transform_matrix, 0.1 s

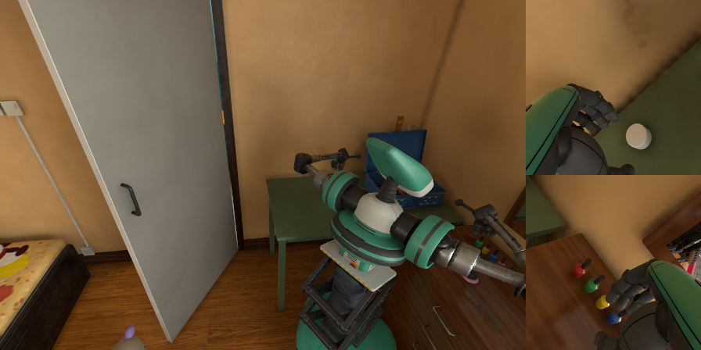R 489 -267 165, 6 -1 -100, 99 -13 6, 35, tips 15 21 124, 21 71 125, 4 72 125, -13 72 121, -28 74 110. L 529 558 85, 1 2 -100, -65 -76 -2, 53, tips 15 -13 124, 21 -81 125, 3 -82 125, -13 -82 122, -28 -84 109. Base. Camera -808 -403 1080, 49 68 -54, 80 -60 -3
right matrix: 0.128 0.990 0.064 0.489 0.992 -0.128 -0.010 -0.267 -0.002 0.064 -0.998 0.165; gripper: 0.035; thumb: 0.015 0.021 0.124; index: 0.021 0.071 0.125; middle: 0.004 0.072 0.125; ring: -0.013 0.072 0.121; little: -0.028 0.074 0.110
left matrix: 0.763 -0.646 0.008 0.529 -0.646 -0.763 0.023 0.558 -0.009 -0.023 -1.000 0.085; gripper: 0.053; thumb: 0.015 -0.013 0.124; index: 0.021 -0.081 0.125; middle: 0.003 -0.082 0.125; ring: -0.013 -0.082 0.122; little: -0.028 -0.084 0.109
base: 0.000 0.000 0.000

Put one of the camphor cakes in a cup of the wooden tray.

right gripper: 0.036; middle: 0.004 0.071 0.125
left matrix: 0.764 -0.645 0.013 0.532 -0.645 -0.764 0.026 0.566 -0.007 -0.029 -1.000 0.079; ring: -0.012 -0.082 0.122
